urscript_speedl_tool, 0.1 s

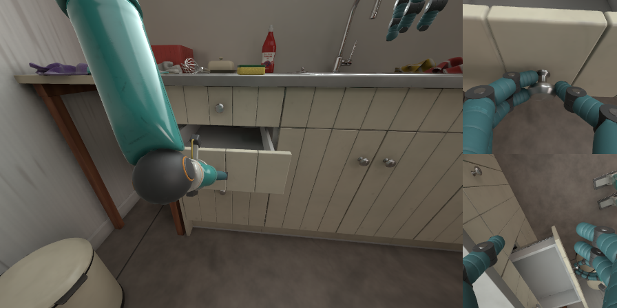R 310 -70 354, 1 100 -1, -45 -1 -89, 79, tips 0 -48 146, 12 48 147, -12 47 147. L -67 257 353, 9 58 81, 99 1 -11, 21, tips 0 24 144, 12 -10 146, -12 -18 146. Base. Head 6 29. Camera 926, 0 48 88, 100 0 0

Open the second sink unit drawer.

speedl(in_tool([0.000, 0.000, 0.000, 0.00, 0.00, 0.00]), a=5) # right
rq_move(97) # right
set_thumb([0.000, 0.000, 0.000]) # right
set_index([0.000, 0.000, 0.000]) # right
set_middle([0.000, 0.000, 0.000]) # right
speedl(in_tool([-0.014, 0.000, -0.020, 0.00, 0.00, 0.00]), a=5) # left
rq_move(241) # left
set_thumb([0.000, 0.000, 0.000]) # left
set_index([0.000, 0.000, 0.000]) # left
set_middle([0.000, 0.000, 0.000]) # left
set_base([0.000, 0.000, 0.00])
set_head([0.00, 0.00])
